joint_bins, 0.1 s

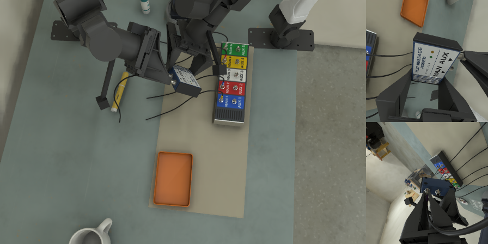R joints 35 -14 111 41 48 -96, 310 -23 226, 2 84 -54, -52 -46 -72, 8. L joints 66 -17 124 35 98 -111, 265 5 166, 38 -50 -78, -1 -84 54, 60. Camera 614 36 929, -29 -2 -96, -5 100 -1

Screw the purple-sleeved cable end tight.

127 135 118 132 128 170 10 128 128 128 128 128 128 168
